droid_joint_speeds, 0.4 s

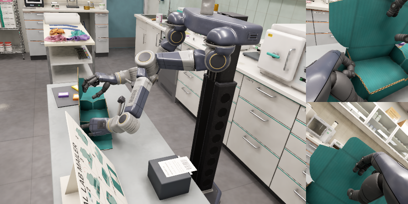R joints 15 28 -63 99 -41 -56 60, 581 3 1018, 72 6 -69, 69 6 72, 40, tips 15 19 125, 24 74 125, 6 75 125, -9 41 66, -22 39 60. L joints -27 76 121 74 -25 -88 -67, 560 87 890, -9 -76 -65, -98 19 -8, 85, tips 15 13 122, 21 -42 64, -2 -134 118, -10 -38 59, -23 -73 109. Torso joints 609. Base. Camera 692 1060 1519, -33 -83 -46, -94 34 7

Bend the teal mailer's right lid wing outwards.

[-0.17, 0.18, 0.07, -0.17, 0.11, 0.03, 0.05, 0.58, 0.000, 0.000, 0.000, 0.000, 0.000, 0.000, 0.000, 0.000, 0.000, 0.000, 0.000, 0.000, 0.000, 0.000, 0.000, 0.00, 0.00, 0.00, 0.00, 0.00, 0.00, 0.00, 0.26, 0.000, 0.000, 0.000, 0.000, 0.000, 0.000, 0.000, 0.000, 0.000, 0.000, 0.000, 0.000, 0.000, 0.000, 0.000, 0.000, 0.000, 0.000, 0.000]
